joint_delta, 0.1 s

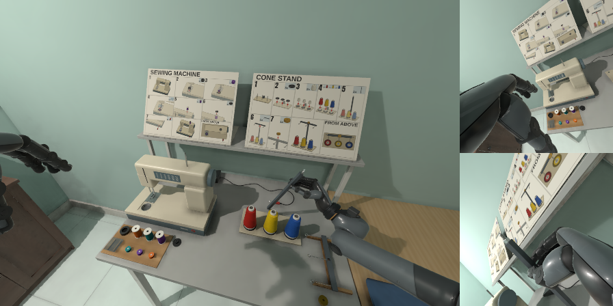R joints 13 64 -44 92 44 40 98, 604 -264 267, 29 95 10, 93 -30 21, 5, tips 17 35 123, 24 57 125, 6 57 124, -13 54 120. L joints -9 83 58 127 -87 99 -145, 360 299 518, 6 -4 -100, -100 -7 -5, 96, tips 17 13 122, 29 -106 123, 6 -107 125, -18 -107 121. Torso joints 734. Base. Head -3 34. Camera 139 -5 728, 83 -4 -56, -5 -100 0

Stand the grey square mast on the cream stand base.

R505487493492496514501495t506535482i498476488m500487493r500499500 L500500501501500501501500 B500500500
